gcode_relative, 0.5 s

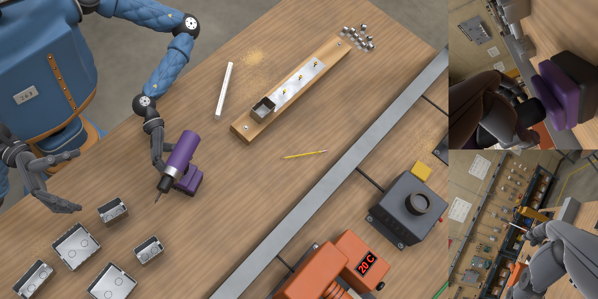R 510 -127 399, 70 70 9, 70 -67 -25, 96, tips 17 -13 122, 29 106 124, 6 107 125, -18 107 121. L 568 151 115, 90 33 -28, -34 94 0, 54, tips 17 -9 124, 27 -81 125, 6 -79 125, -16 -80 121. Camera 919 -195 1295, -23 37 -90, 71 69 10

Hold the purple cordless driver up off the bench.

T2 G91 G1 X0.9 Y0.9 Z0.1 A0.0 B0.0 C0.0 S38.6
T2 M100 (thumb) 0.1 -5.3 0.0
T2 M100 (index) -1.7 7.5 0.0
T2 M100 (middle) 0.0 7.9 0.0
T2 M100 (ring) 0.7 7.7 0.1
